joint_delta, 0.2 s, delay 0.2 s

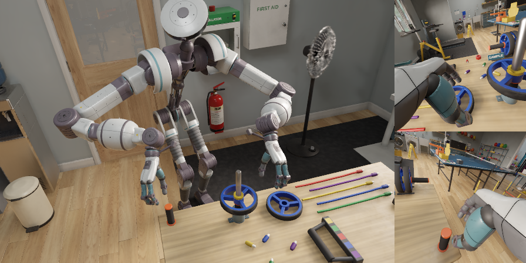R joints 25 77 -13 131 24 -84 112, 594 -479 916, 32 6 -94, 48 -87 11, 51, tips 21 22 153, 30 94 154, 5 94 154. L joints 82 33 -66 103 33 -61 68, 797 -29 899, 10 -34 -94, -99 8 -14, 89, tips 22 -1 153, 30 -110 155, 6 -112 154. Torso joints 449. Base. Camera 1427 -756 1774, -72 43 -54, 55 83 -8

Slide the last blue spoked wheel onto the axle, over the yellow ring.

R501499499500499498499501t500500500i500500500m500500500 L510559468492559632326467t500483500i500518500m500518500 B500500500
